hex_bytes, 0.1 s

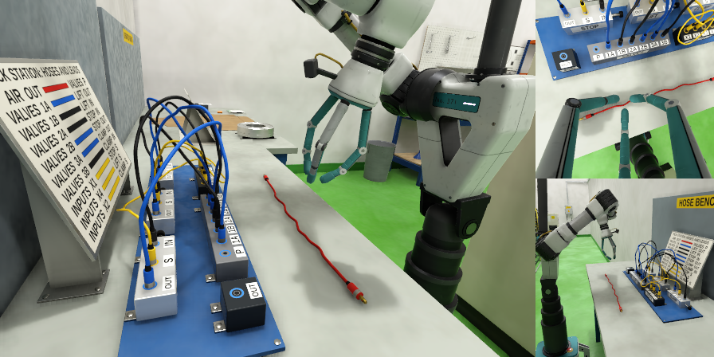R 99 177 513, -27 95 14, 46 0 89, 23, tips 0 -18 200, 15 9 200, -16 9 200. Base. Camera 354, 2 35 94, 100 -6 0

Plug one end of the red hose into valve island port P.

7107C983C7B2775963DD7800800800800800800800800800800800800
